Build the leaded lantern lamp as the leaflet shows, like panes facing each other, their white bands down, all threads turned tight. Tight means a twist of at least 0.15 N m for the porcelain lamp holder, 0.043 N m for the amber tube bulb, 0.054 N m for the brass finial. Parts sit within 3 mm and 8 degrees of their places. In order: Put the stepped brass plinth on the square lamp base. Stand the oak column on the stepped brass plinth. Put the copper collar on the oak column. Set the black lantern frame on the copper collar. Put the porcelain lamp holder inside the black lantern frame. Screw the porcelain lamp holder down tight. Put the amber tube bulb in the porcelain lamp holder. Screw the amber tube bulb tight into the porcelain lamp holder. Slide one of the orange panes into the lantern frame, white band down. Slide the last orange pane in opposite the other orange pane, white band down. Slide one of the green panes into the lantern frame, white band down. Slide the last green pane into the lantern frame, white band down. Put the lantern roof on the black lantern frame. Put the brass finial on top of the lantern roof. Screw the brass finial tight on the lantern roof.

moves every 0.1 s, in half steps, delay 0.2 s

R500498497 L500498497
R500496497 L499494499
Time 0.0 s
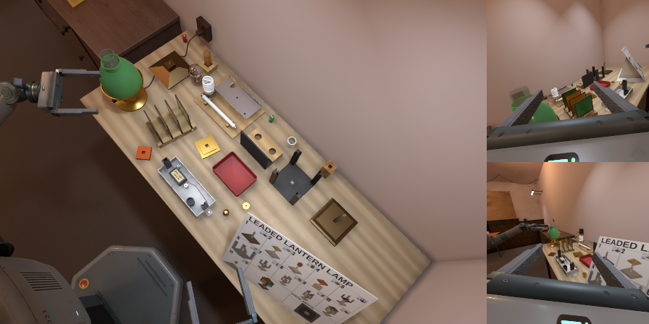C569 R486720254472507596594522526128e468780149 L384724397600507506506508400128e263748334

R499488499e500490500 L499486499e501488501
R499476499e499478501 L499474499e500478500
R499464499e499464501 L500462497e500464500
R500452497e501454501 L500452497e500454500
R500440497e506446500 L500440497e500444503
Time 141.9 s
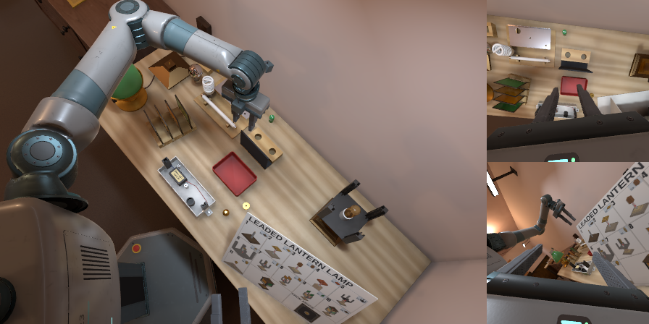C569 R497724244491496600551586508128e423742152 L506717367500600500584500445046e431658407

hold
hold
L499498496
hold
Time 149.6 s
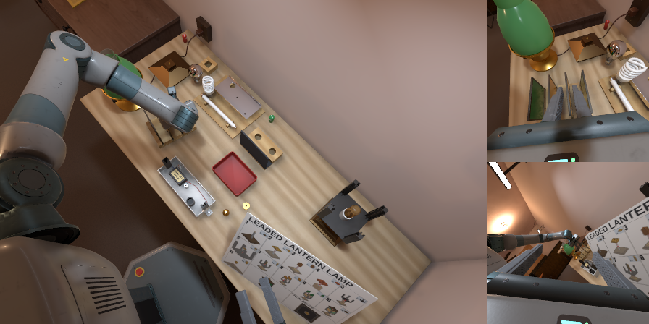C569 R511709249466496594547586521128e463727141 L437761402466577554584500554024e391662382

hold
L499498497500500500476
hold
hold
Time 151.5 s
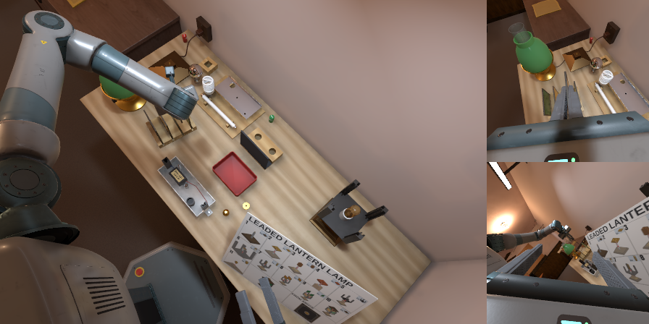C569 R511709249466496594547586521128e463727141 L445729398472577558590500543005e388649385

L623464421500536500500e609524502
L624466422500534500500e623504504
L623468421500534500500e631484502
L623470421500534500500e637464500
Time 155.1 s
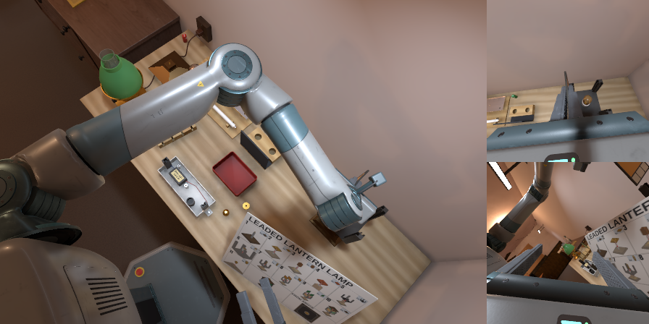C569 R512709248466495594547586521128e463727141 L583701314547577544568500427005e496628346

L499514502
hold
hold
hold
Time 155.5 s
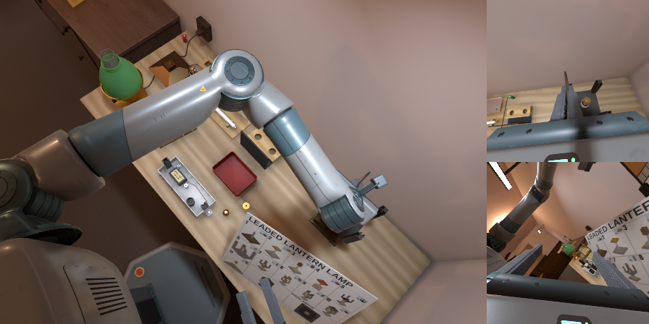C569 R512709248466495594547586521128e463727141 L585704314547577544568500427005e497630345

L496498500
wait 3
L494498501
L493498503
hold
hold
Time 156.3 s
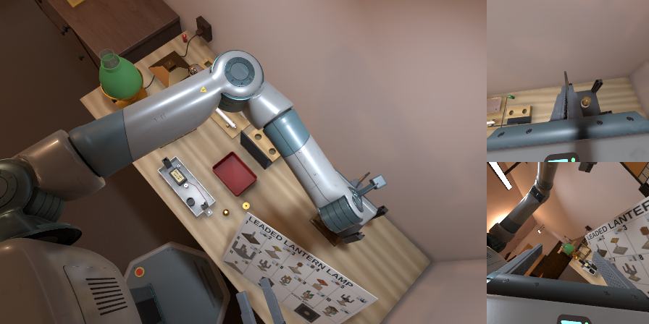C569 R512709248466495594547586521128e463727141 L585705314547577544568500426005e497630345

L496496502
hold
hold
L497522501
L497546501
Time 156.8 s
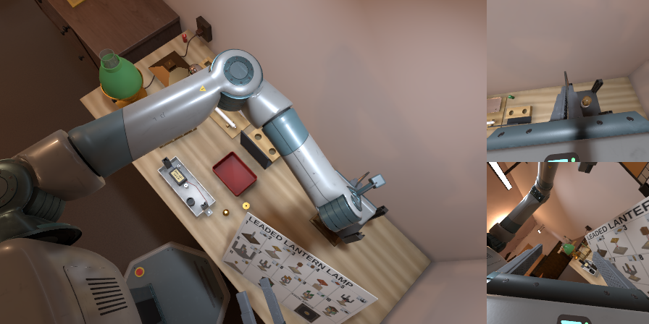C569 R512709248466495594547586521128e463727141 L585705314547577543568500426005e497630345

L494574501e507542485
L496584502
L494590501
L494590501
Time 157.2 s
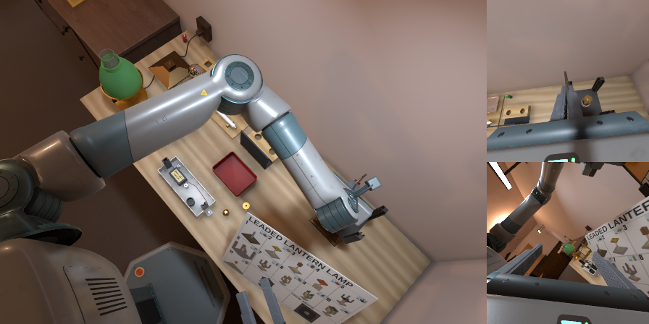C569 R512709248466495594547586521128e463727141 L585711314548577543568500426005e497634345

L494580501
L494566501
L496548502
L496532502
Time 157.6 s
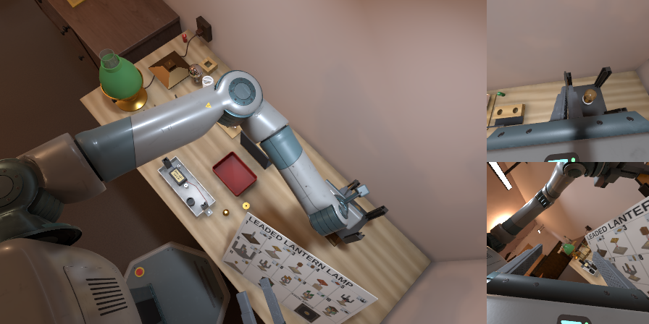C569 R512709248466495594547586521128e463727141 L585726314548577543568500426005e497644342

L496518502
hold
hold
hold
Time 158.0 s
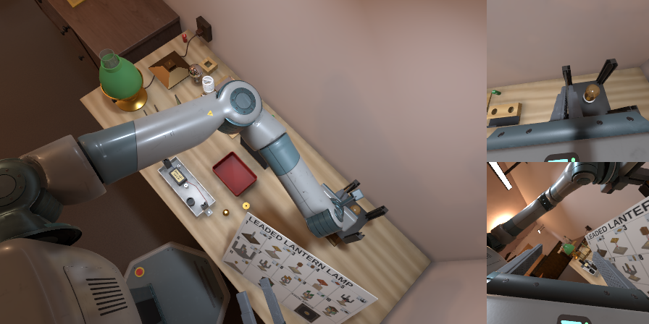C569 R512709248466495594547586521128e463727141 L585733314547577544568500426005e497648340

L496502502500500500514
hold
hold
L497496501
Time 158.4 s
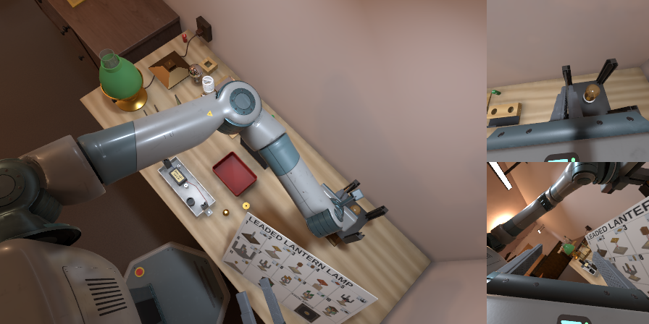C569 R512709248466495594547586521128e463727141 L585733314547577543568500426006e497649340

hold
hold
hold
hold
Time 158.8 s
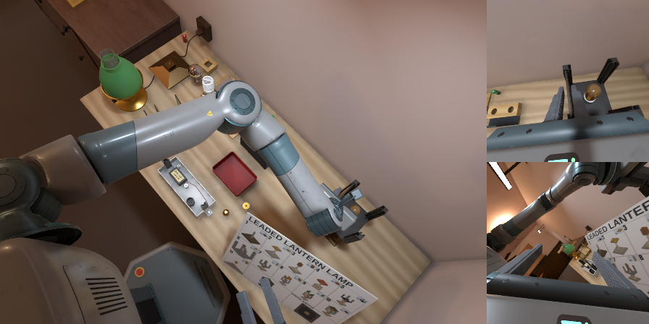C569 R512709248466495594547586521128e463727141 L584734315547577543568500426019e497649341

L486476489
L472456478e503472507
L457436466500498500500e505458508
L447430467500496500500
L431436485500488500500
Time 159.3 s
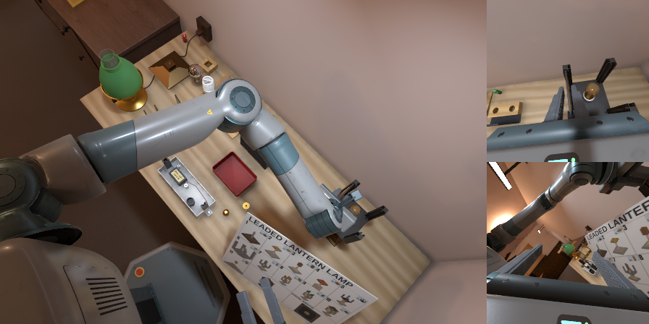C569 R512709248466495594547586521128e463727141 L583731313547577543567500426019e497647341

L413452507500478500500
L393470535500470500500
L379486554500466500506
L373500567500464500500e455508552
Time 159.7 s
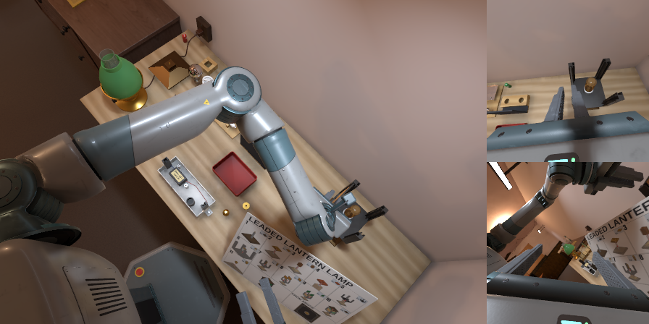C569 R512709248466495594547586521128e463727141 L573720309545576546572500430019e496641344

L371508570502464501500
L372516573501464503500e447514554
L373522574501464503500e452498550
L372524576501464503500e449494551
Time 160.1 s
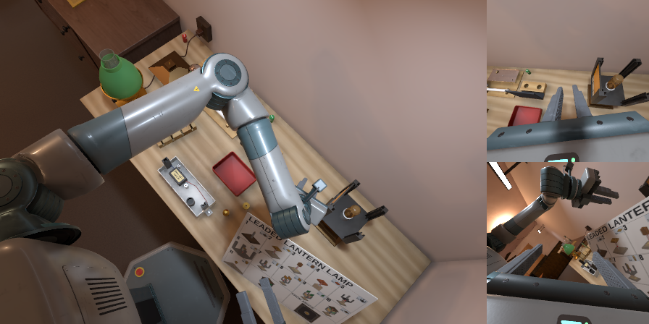C569 R512709248466495594547586521128e463726141 L553719319536576554584499445025e489642353

L375526575502466501500e444500552
L375526575500466500500e433514555
L376528574500466500500e426522555
L376526574500466500500e418524555
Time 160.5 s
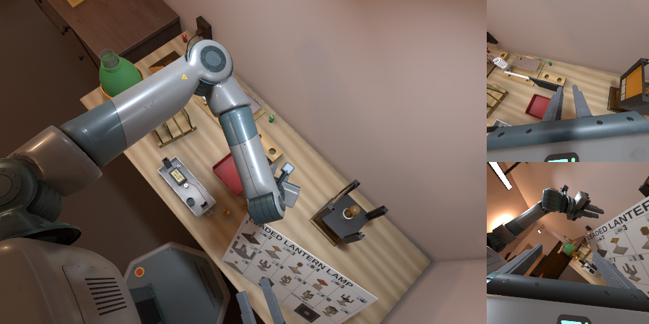C569 R512709248466495594547586521128e463726141 L532723332524577560593500463025e480642362

L376526574501468503500e416522551
L376526574502468501500e413518549
L376526571502468501500e409516547
L376526571500468500500e404512544
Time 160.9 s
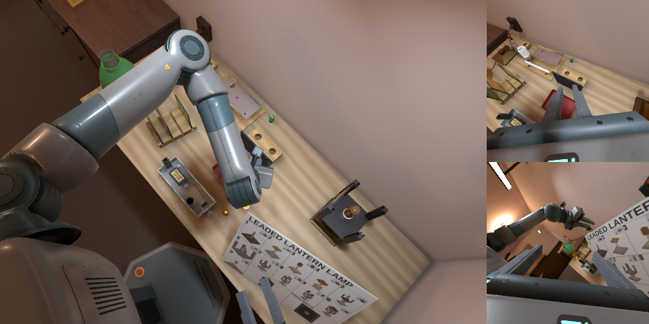C569 R512709248466495594547586521128e463727141 L511728344512577563598499481025e466645372

L378526570500468500500e397510544
L378526570499468502500e398504538
L378526570502468501500
L378526570502468501500
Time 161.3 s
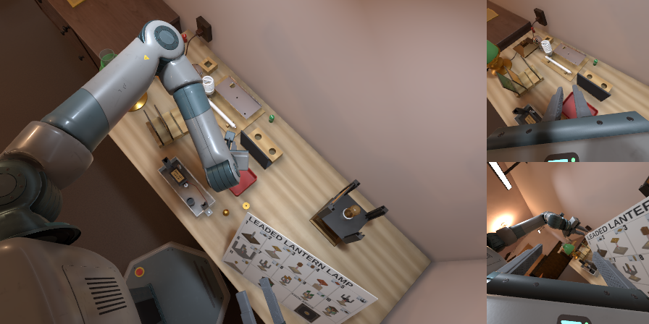C569 R512709248466495594547586521128e463727141 L491733357501577564600499500025e450648380

L377526569500468500500
L377524569500468500500
L378524567500468500500
L379524568500468500500
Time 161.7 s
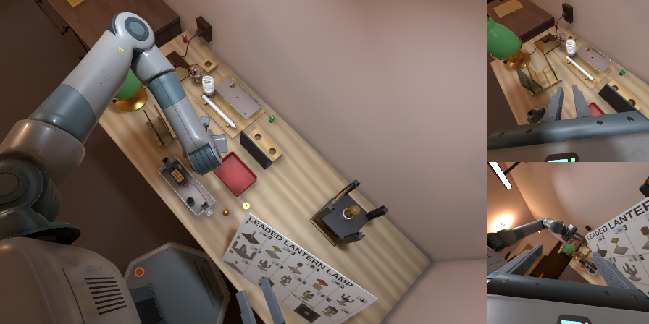C569 R511709248466496594547586521128e463727141 L470737369488577563598500519025e431648386

L379524568500468500500
L380524567500468500500
L384522564502470501500
L401518553502474501500
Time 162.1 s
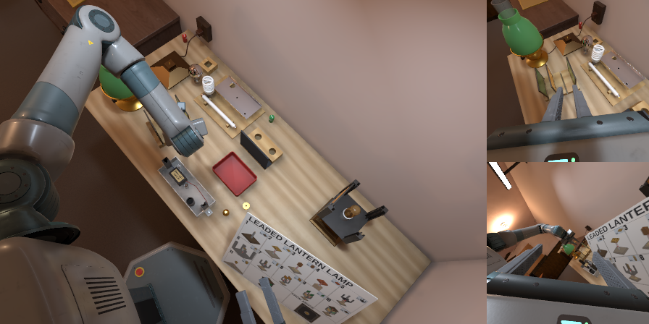C569 R511709248466496594547586521128e463727141 L450742381477577560593500537025e410647388

L422514541502480501500
L452508524500488500500
L478502510500494500500
hold
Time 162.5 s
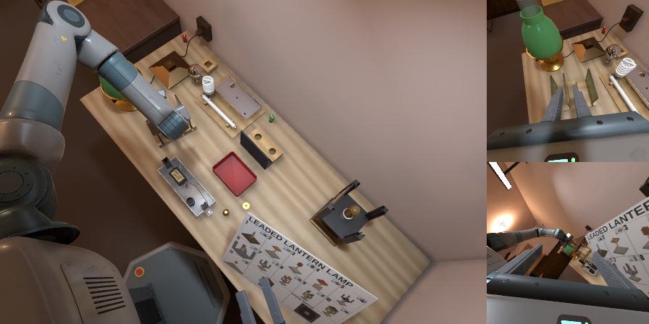C569 R511709249466496594547586521128e463727141 L432746391467576555586500551025e395644388

hold
hold
hold
Le508494503
L500496496
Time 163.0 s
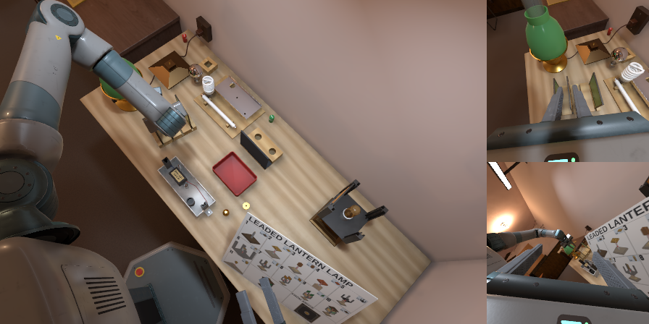C569 R512709249466496594547586521128e463727141 L430746392466577554585500553025e393644387

hold
hold
hold
L499498497
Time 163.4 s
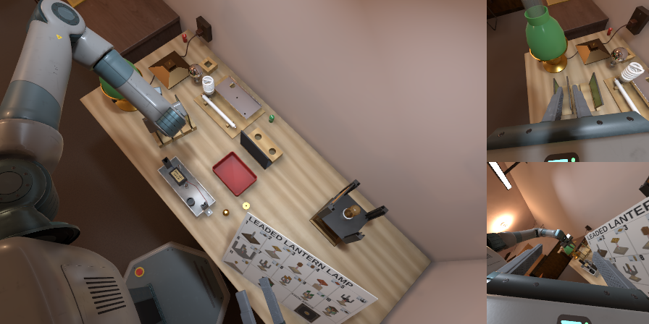C569 R511709249466496594547586521128e463727141 L430746392466577555585500553025e394643388

hold
L499502497
L496516502
L493534507
L489552514500498500500
L488560516
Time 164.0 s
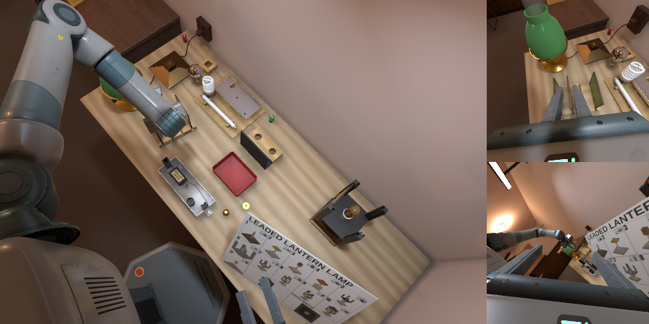C569 R511709248466496594547586521128e463727141 L429748393466576555585500553025e394643388

L490556515
L490548513
L493536507
L494526506
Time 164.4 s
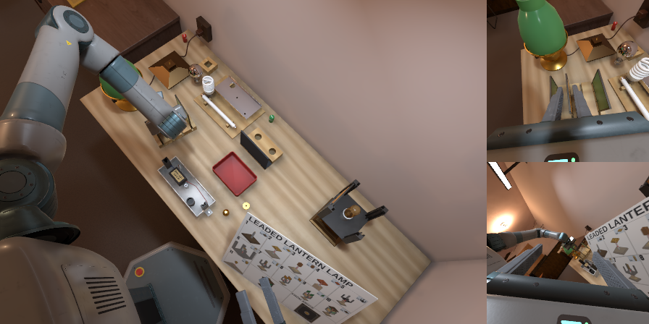C569 R511709249466496594547586521128e463727141 L428758396465576554584500554025e397647387

L496514502
L497506501
hold
L499498497500500500476
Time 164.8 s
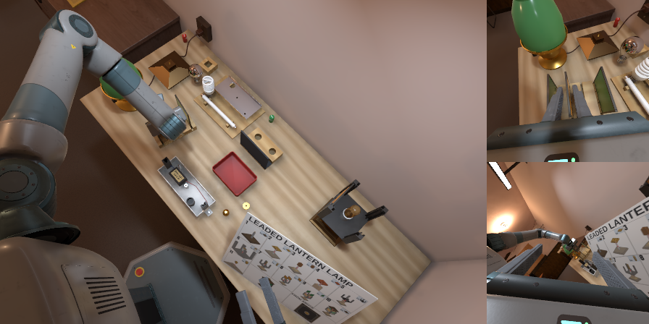C569 R511709249466496594547586521128e463727141 L427763397465576554584500554025e398650387

hold
hold
hold
hold
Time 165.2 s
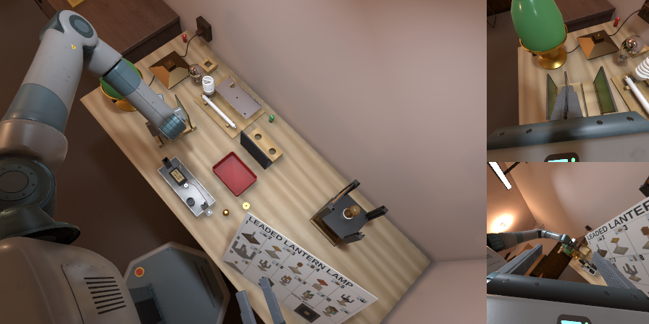C569 R511709249466496594547586521128e463727141 L427763397465576554584500554005e398650387

hold
L499470497
L499442497
L499412497e462452504
L499394497
L502380497
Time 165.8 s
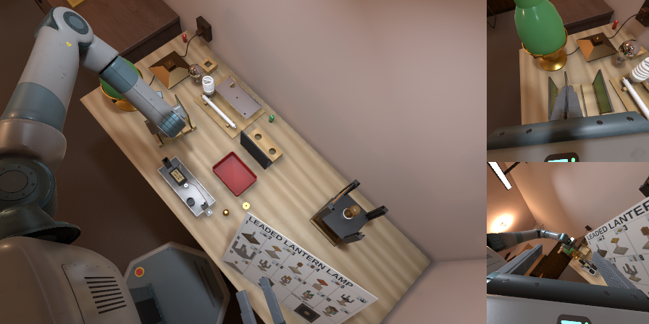C569 R511709249466496594547586521128e463727141 L427757397465577554584500554005e396648387

L510374492500502500500
L530386479502510501500
L554406466502520501500
L584428449502526501500e552496511
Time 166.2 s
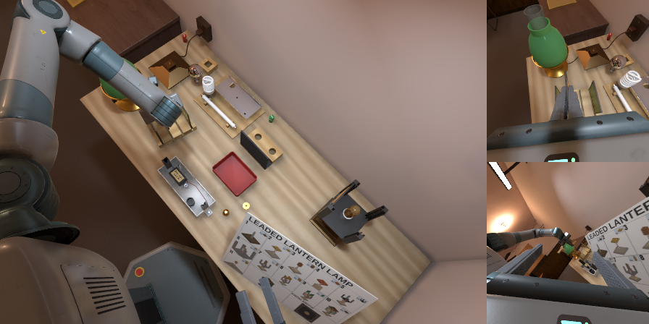C569 R511709249466496594547586521128e463727141 L428738396466577554585500553005e387639387

L604442440502530501500e583504514
L616452431500530500500e605508514
L618458428500530500500e620508509
L619464426500530500500e627508504
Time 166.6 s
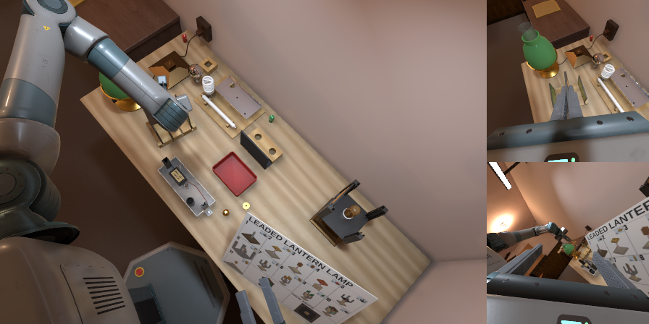C569 R511709249466496594547586521128e463727141 L442726388474577559592500540005e393637388

L619466423500530500500e631510497
L619468423501530498500e634508489
L621468423501528498500
L621470423500528500500
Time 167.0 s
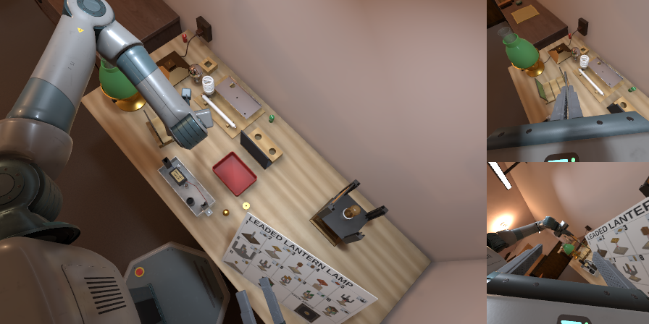C569 R511709249466496594547586521128e463727141 L463720376485577562597500523005e413639389

L621470423500528500500
L621470423500528500500e633482465
L621470423500528500500e633464461
L621470423500530500500e634446452
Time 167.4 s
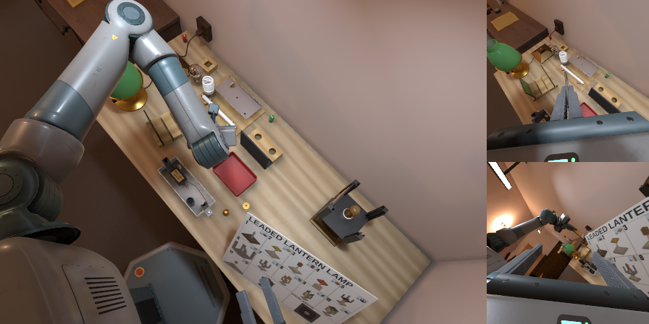C569 R512709248466496594547586521128e463727141 L483715363495577564600500507005e435640386

L620470422500530500500e624442448
L620470422499528497500e613450443
L619470423499528497500e601464440
L620470424498528499500e593472438
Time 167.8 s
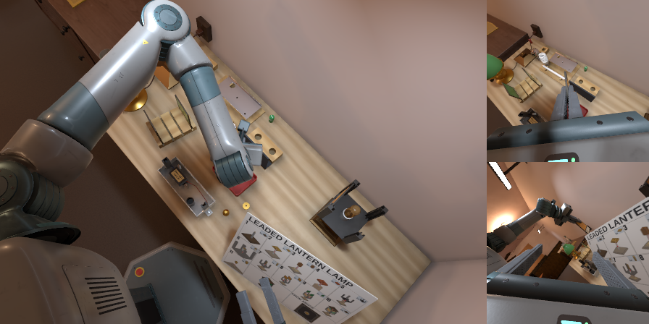C569 R512709248466495594547586521128e463727141 L504711351506576564599501490005e458633378

Re504500500 L620470424500528500500
L620470422500528500500
L620470422501528498500
L620472422499530497500
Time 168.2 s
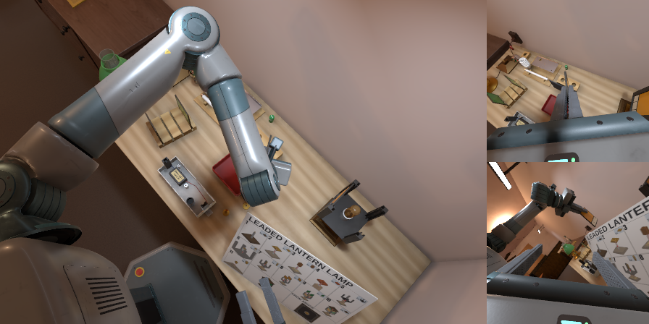C569 R512709248466495594547586521128e463727141 L525706338516577562597501474005e475627368

L620472422499530497500
L619472423499530497500e559480436
L620474422499528497500
L620476422500528500500
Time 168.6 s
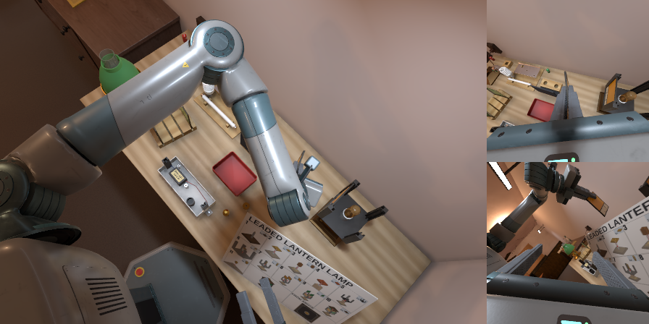C569 R512709248466495594547586521128e463727140 L546702325526577559591501458005e487624357

L620480422500530500500
L620484422501530498500
L620490422499530497500e547498425
L620496422499528497500
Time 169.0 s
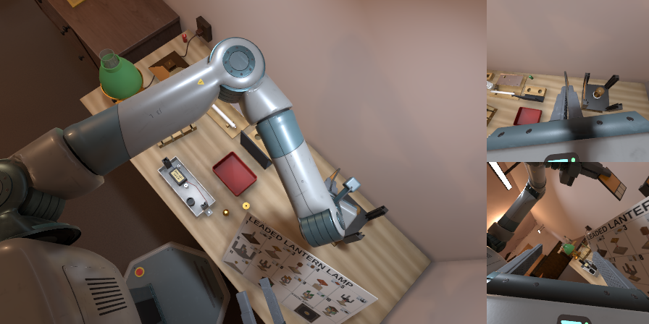C569 R512709248466495594547586521128e463726140 L567699311535577554583501444005e497622345

L616502424499528497500
L600504435499524497500
L577504449499520497500
L547502470
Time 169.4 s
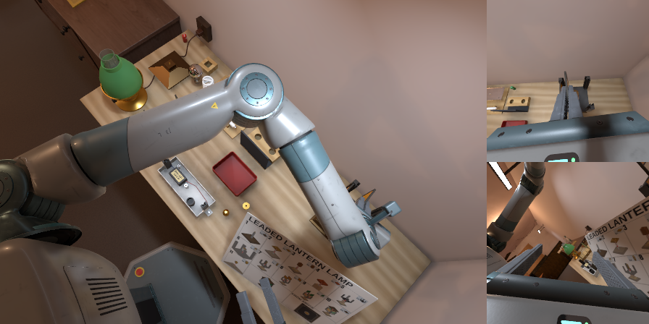C569 R512709248466495594547586521128e463727140 L587699298543577547573501432005e505622331

hold
hold
hold
hold
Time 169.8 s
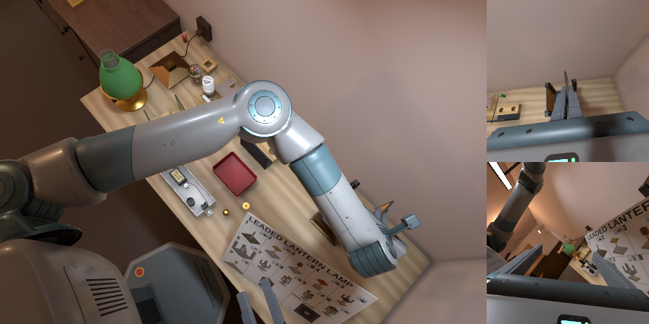C569 R512709248466495594547586521128e463727140 L596699293547576544568500427005e509624324

hold
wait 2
L495498504
hold
hold
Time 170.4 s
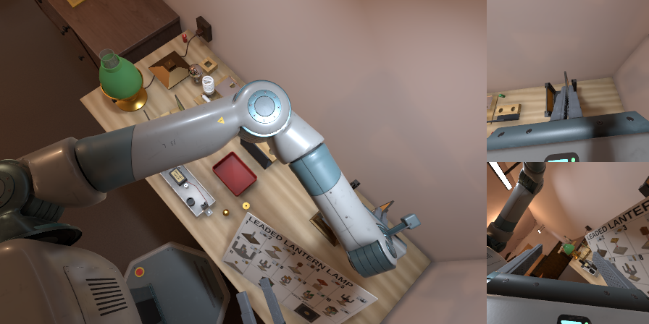C569 R512709248466495594547586521128e463727140 L596699293547576544568500427005e509624324

hold
hold
L514500500
L534502498
L545504495500502500500
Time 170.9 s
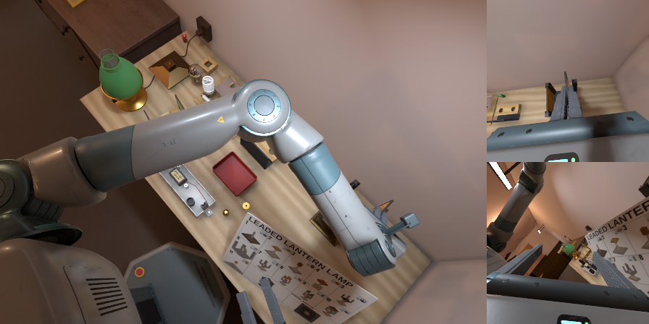C569 R512709248466495594547586521128e463727140 L595699293547576544568500427005e508624324

L545506495
L530510497
L514514500
L502516501
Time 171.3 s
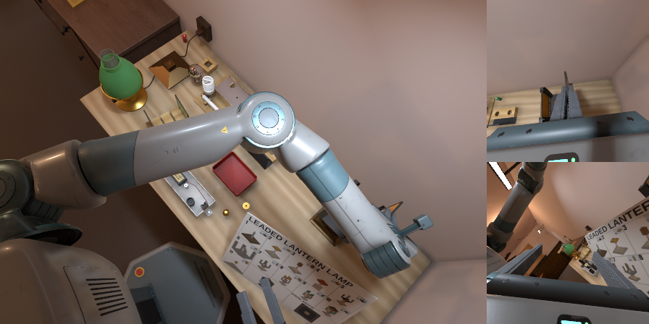C569 R512709248466495594547586521128e463727140 L603701293547577544568500426005e510626320

L499516502
L497510501
hold
hold
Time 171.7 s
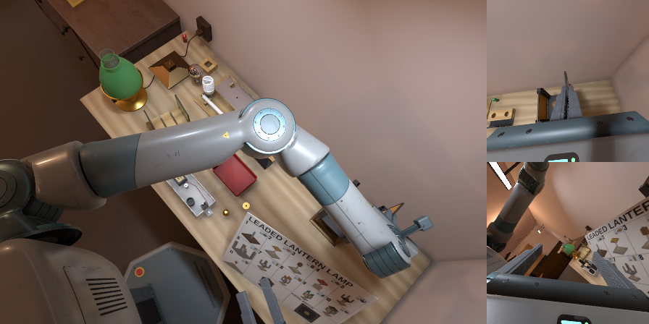C569 R512709248466495594547586521128e463727140 L604704293548576544568500426005e511629318

hold
hold
L496522502
L496546502
L496572502
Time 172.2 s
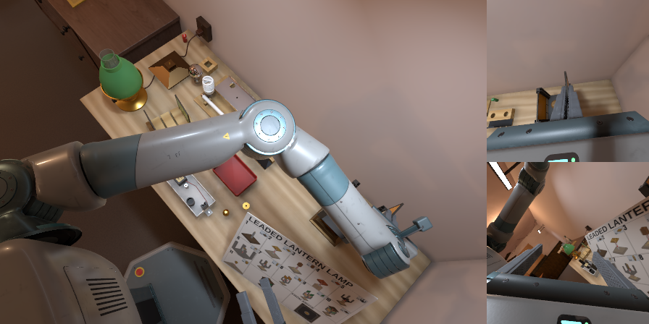C569 R512709248466495594547586521128e463727140 L605705292548576544567500426005e511629318

L497584501
L496590500e503556473
L496590500
L496580500
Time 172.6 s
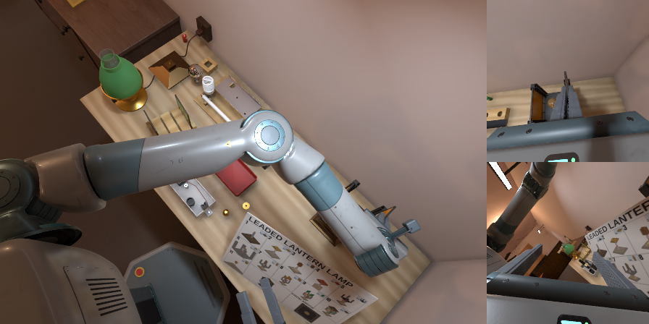C569 R512709248466495594547586521128e463727140 L605717293548576543567500426005e511636316

L494566501
L494546501
L494532501
L496516502
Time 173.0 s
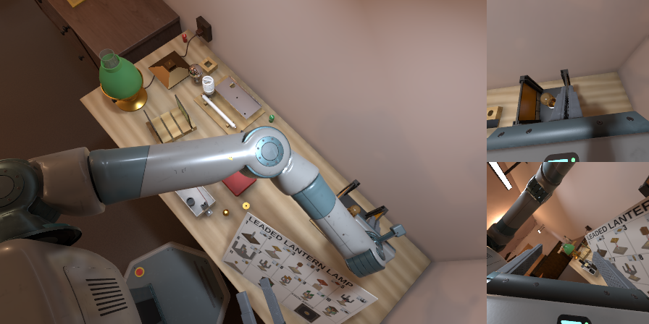C569 R512709248466495594547586521128e463727140 L605730292548576544567500426005e511645312

hold
hold
hold
L496502502500500500514
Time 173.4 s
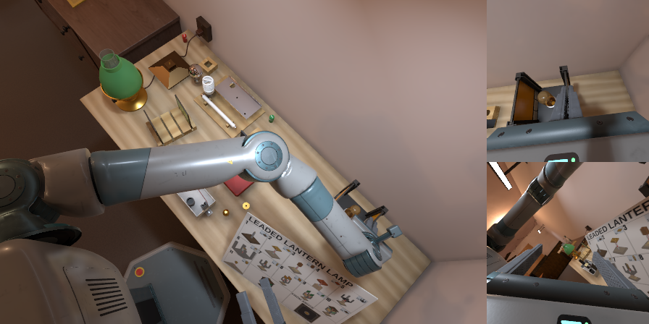C569 R512709248466495594547586521128e463726140 L605733292548576544567500426005e511648311

hold
hold
hold
hold
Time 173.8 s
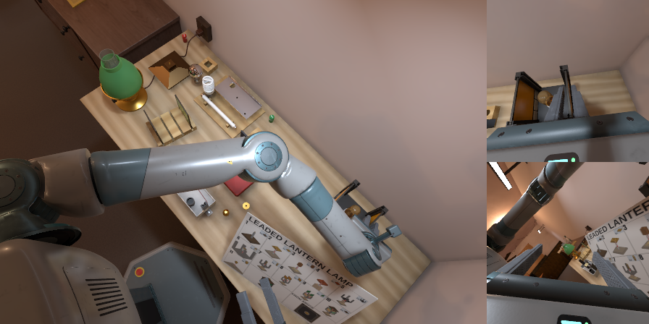C569 R512709248466495594547586521128e463727140 L605734293547577544568500426019e511648311

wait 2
L484474488
L468452475
L456432465500498500500
L445428468500496500500
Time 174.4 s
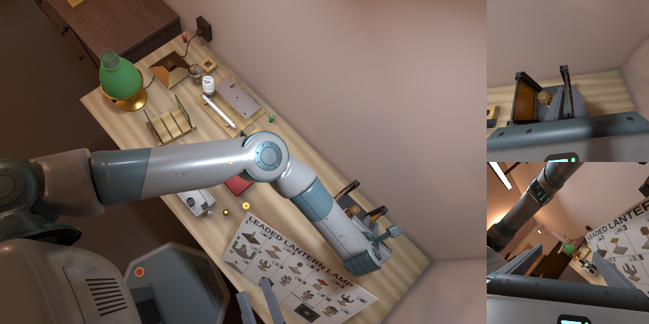C569 R512709248466495594547586521128e463727140 L604733292547576544567500426019e511648312

L429436493500486500500
L412450523500478500506e491460544
L395466555500470500500e481472561
L384478576500466500500e473480573
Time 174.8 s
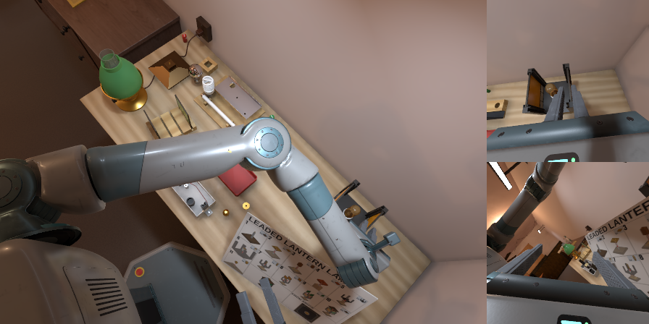C569 R512709248466495594547586521128e463727140 L596722287547576545569500428019e511640316

L378490589499466502500
L377500595501466503500
L379508596501466503500
L379514596502466501500
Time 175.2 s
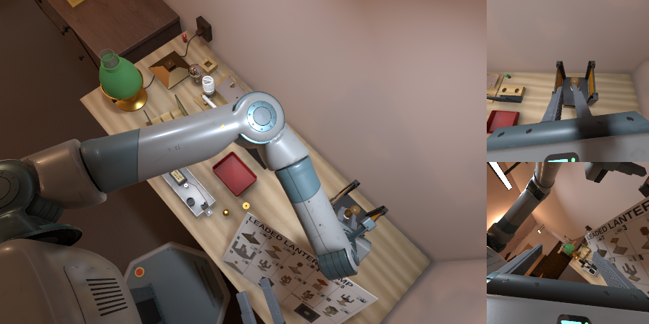C569 R512709248466495594547586521128e463727140 L578718298539576552581499441025e506636328

L380518597502466501500e446516579
L382522598500468500500e442516577
L382524598499468502500e438516577
L383526597499468502500e436514576
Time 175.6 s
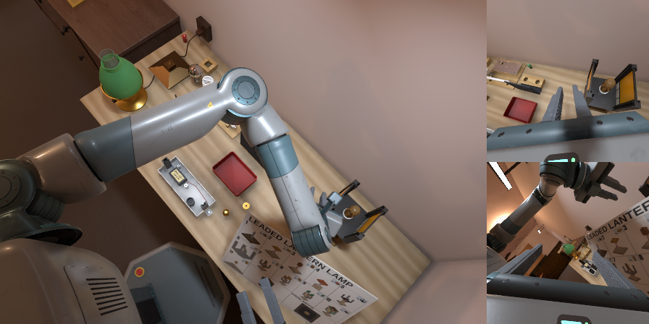C569 R512709248466495594547586521128e463727140 L558720313528576558590500457025e498638342

L383524597502468501500
L384526595502470501500
L385526593502470501500
L385526593499470502500e418516567
